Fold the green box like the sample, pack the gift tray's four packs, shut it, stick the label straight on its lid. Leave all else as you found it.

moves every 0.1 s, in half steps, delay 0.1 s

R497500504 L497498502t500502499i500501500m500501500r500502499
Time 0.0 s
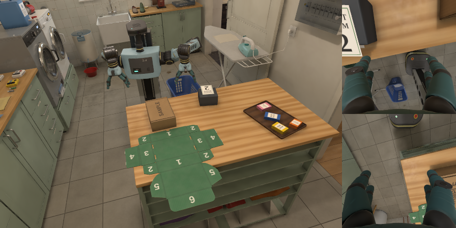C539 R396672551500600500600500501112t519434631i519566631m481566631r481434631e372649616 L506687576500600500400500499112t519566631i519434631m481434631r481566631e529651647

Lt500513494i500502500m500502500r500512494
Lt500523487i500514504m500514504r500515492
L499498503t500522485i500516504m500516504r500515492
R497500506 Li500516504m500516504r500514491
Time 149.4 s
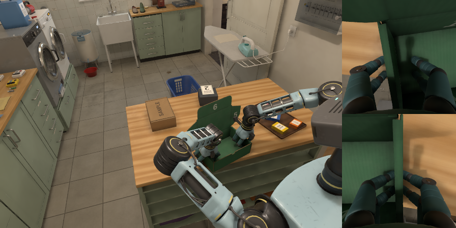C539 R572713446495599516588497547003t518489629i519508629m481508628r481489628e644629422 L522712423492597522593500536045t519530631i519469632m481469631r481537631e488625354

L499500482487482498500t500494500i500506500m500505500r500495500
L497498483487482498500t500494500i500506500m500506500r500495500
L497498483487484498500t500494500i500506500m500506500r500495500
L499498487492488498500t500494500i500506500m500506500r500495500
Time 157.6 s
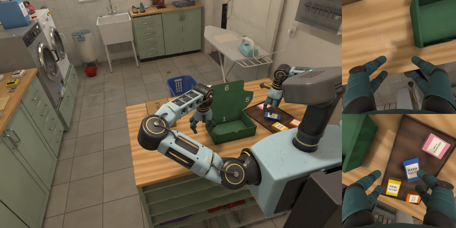C539 R625692493498600502558500581072t519456631i519544631m481544631r481456631e680629438 L519678440501599512600499499050t519533631i519466631m481466631r481532631e471620373

R537554530
R515534510
hold
hold
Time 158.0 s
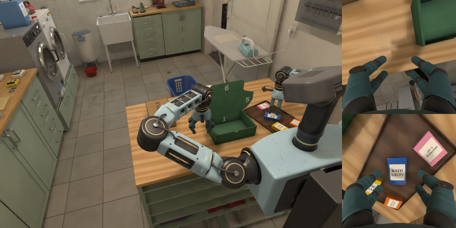C539 R632700498499600500546501589072t519456631i519544631m481544631r481456631e680632439 L518678440500599511600500498050t519533631i519466631m481466631r481532631e471620373

hold
hold
R501500497 L501500497
R499508494t500505500i500495500m500495500r500505500
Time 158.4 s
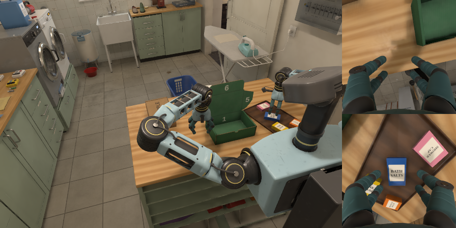C539 R632700498499600500545500589072t519456631i519544631m481544631r481456631e679632439 L518678440500599510600500498050t519533631i519466631m481466631r481532631e471620373

R494526490
R492542490t500505500i500495500m500495500
R493552492t500505500i500495500m500495500r500505500
R497550495t500505500i500495500m500495500r500505500e490510508
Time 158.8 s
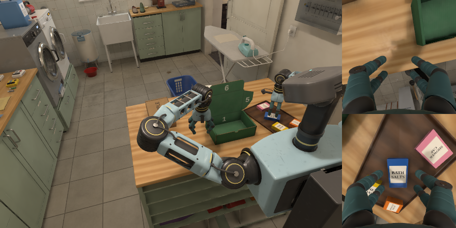C539 R631705497500600500546500589063t519461631i519540631m481540631r481460631e679634440 L518678440500599511600500498050t519533631i519466631m481466631r481532631e471620373

R498544497t500505500i500495500m500495500r500505500e490510508
R501532497t500505500i500495500m500495500r500505500
R501518497t500505500i500495500m500495500r500505500
Rt500505500i500495500m500495500r500505500
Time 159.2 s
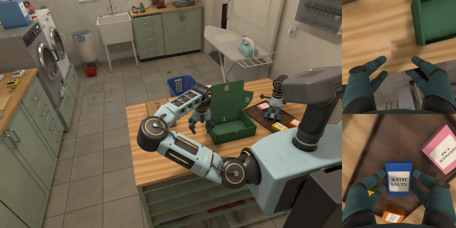C539 R631711497500600500546500589053t519466631i519535631m481535631r481465631e678635441 L518678440500599510600500498050t519533631i519466631m481466631r481532631e471620373

Rt499500500i500499500m500495500r500505500
Rt500501500i500498500m500498500r500502500
Rt500505499i500492499m500493499r500507499
Rt500509498i500486497m500487497r500513497
Rt500511498i500483497m500484497r500516497
Ri500484497r500515497
R501500497
R501498497
R501486497
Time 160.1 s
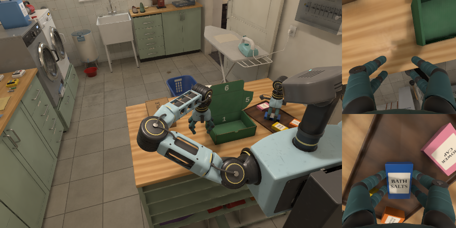C539 R631712497500600500546500589046t519469631i519532631m481532631r481469631e678636441 L518678440500599511600500498050t519533631i519466631m481466631r481532631e471620373

R497468495
R480430472500490500500
R457398448500476500500
R420380430502454499500
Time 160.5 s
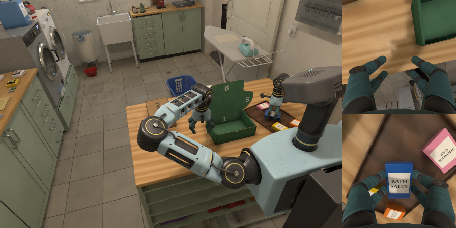C539 R628704494499600500541500591046t519469631i519532631m481532631r481469631e680632439 L518678440500599510600500498050t519533631i519466631m481466631r481532631e471620373

R386386424500436500500e460448506
R357418429499424498500e428456522
R339452434499420498500e401468532
R327482441500426500500e382484539
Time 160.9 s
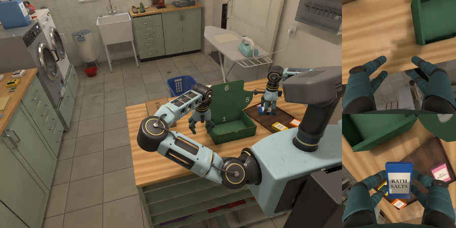C539 R611690484500600500511500599046t519469631i519532631m481532631r481469631e675626440 L518678440500599511600500499050t519533631i519466631m481466631r481532631e471620373

R323498445498436501500e368494535
R320508452499456503500
R317516460
R316520465
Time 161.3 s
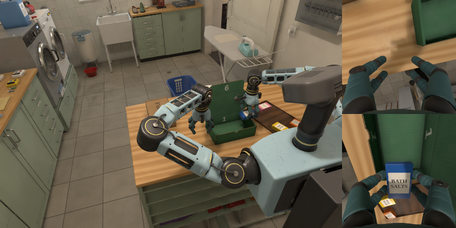C539 R583689477501600500478500598046t519469631i519532631m481532631r481469631e656624445 L518678440500599510600500498050t519533631i519466631m481466631r481532631e471620373

R320520470
R353518474
R395512481
R442506487
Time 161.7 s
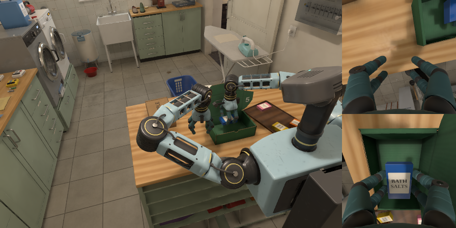C539 R554693472501600499476501597046t519469631i519532631m481532631r481469631e626630445 L518678440501599510600500499050t519533631i519466631m481466631r481532631e471620373

R476502493
R494500497501500502500
R499500498
hold
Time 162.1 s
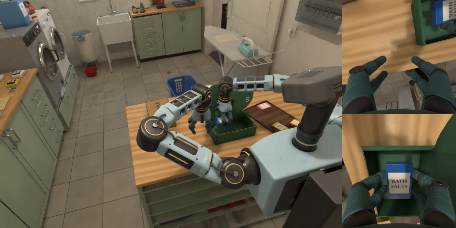C539 R551693472500600500476500597046t519469631i519532631m481532631r481469631e623631444 L518678440500599511600500498050t519533631i519466631m481466631r481532631e471620373

hold
R500532496
R500564496
R500590496e484538504
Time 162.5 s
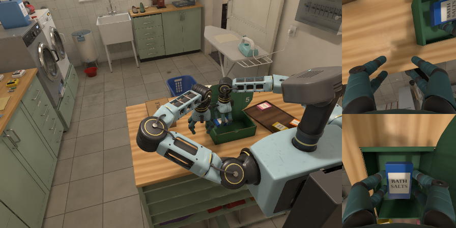C539 R551696472500600500476500597046t519469631i519532631m481532631r481469631e622631444 L518678440501599511600500499050t519533631i519466631m481466631r481532631e471620373

R501596497
R501578497
R503554496
hold
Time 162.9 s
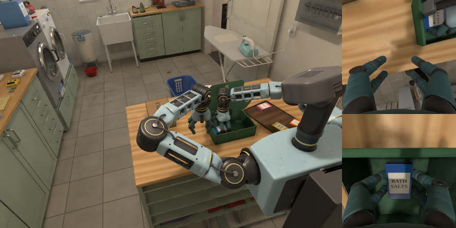C539 R550711472500600500476500597046t519469631i519532631m481532631r481469631e620638445 L518678440501599511600500498050t519533631i519466631m481466631r481532631e471620373

hold
R503502498
hold
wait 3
R504500500
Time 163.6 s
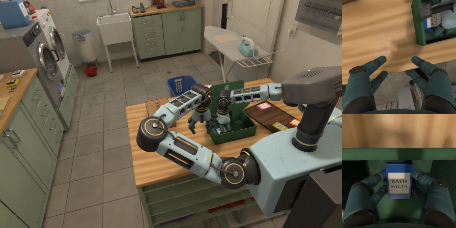C539 R550713471500600500476500597046t519469631i519532631m481532631r481469631e620639445 L518678440501599511600500499050t519533631i519466631m481466631r481532631e471620373

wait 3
Rt500505499i500492499m500492499r500507499
Rt499500500i500499500m500501500r500501500
Rt500498500i500502500m500502500r500498500
Rt500496500i500504500m500504500r500496500
Rt500489500i500510500m500510500r500489500
Rt500487500i500513500m500512500r500487500
Rt500491500i500509500m500509500r500491500
